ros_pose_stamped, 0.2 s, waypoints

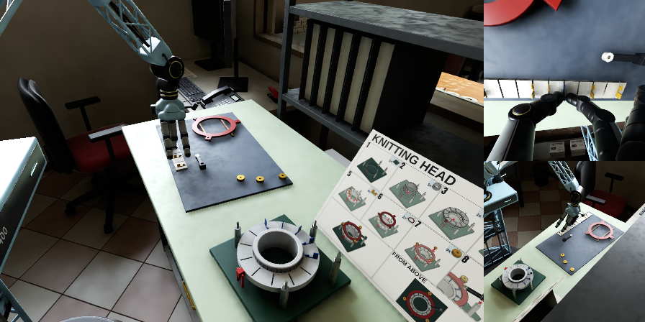R 494 482 44, -9 -10 -99, 11 -99 9, 2, tips 0 -13 176, 30 125 157, 0 12 178, -30 125 157. Base. Camera 476 -516 632, 23 79 -57, 96 -28 0
pose: {position: {x: 0.4938, y: 0.4821, z: 0.0443}, orientation: {x: 0.996, y: 0.053, z: -0.048, w: 0.047}}
gripper: {position: 0.0019}
thumb: {thumb_x: 0.0000, thumb_y: -0.0133, thumb_z: 0.1760}
index: {index_x: 0.0303, index_y: 0.1246, index_z: 0.1570}
middle: {middle_x: 0.0000, middle_y: 0.0119, middle_z: 0.1779}
ring: {ring_x: -0.0303, ring_y: 0.1249, ring_z: 0.1568}
base: {forward: 0.0000, left: 0.0000, turn_left: 0.000}

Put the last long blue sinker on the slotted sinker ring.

pose: {position: {x: 0.4938, y: 0.4824, z: 0.0450}, orientation: {x: 0.996, y: 0.053, z: -0.048, w: 0.047}}
gripper: {position: 0.0000}
thumb: {thumb_x: 0.0000, thumb_y: -0.0083, thumb_z: 0.1760}
index: {index_x: 0.0303, index_y: 0.1250, index_z: 0.1573}
middle: {middle_x: 0.0000, middle_y: 0.0069, middle_z: 0.1779}
ring: {ring_x: -0.0303, ring_y: 0.1251, ring_z: 0.1564}
